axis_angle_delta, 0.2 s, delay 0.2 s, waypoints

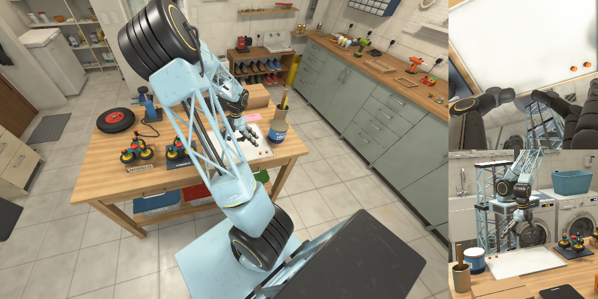R 527 -262 1008, 0 1 -100, -67 -74 0, 28, tips 0 -26 158, 30 125 157, 0 24 160, -30 125 157. Camera 4 160 1712, 54 -37 -76, -56 -83 0

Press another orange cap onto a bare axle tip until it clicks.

position: -5.2 -8.9 -1.6; rotation: -0.03 -0.03 -1.00 8.9; gripper: 2.7; thumb: 0.0 0.0 0.0; index: 0.0 0.0 0.0; middle: 0.0 0.0 0.0; ring: 0.0 0.0 0.0
